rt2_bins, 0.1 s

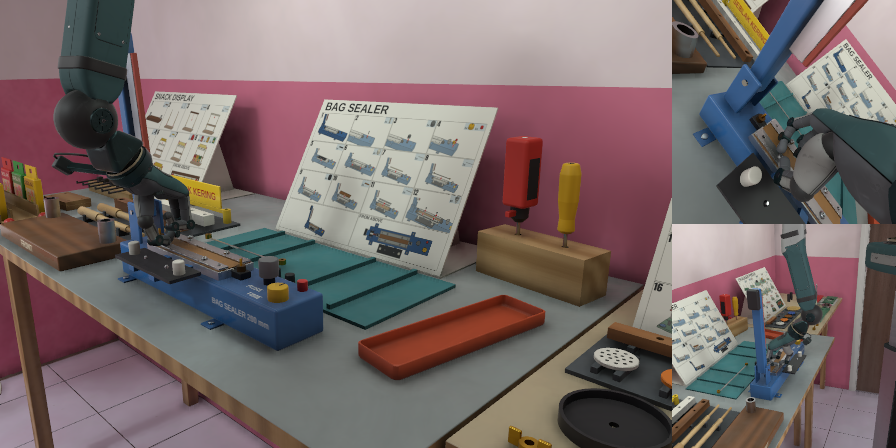R 376 -252 870, -1 -7 -100, 81 -58 4, 0, tips 14 38 106, 24 54 108, 6 44 70. Base. Camera -499 -459 1138, 96 -5 -26, -6 -100 -1

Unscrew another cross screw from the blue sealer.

0 128 128 128 128 128 128 255 127 127 128 129 129 128 128 128 128 128 128 128
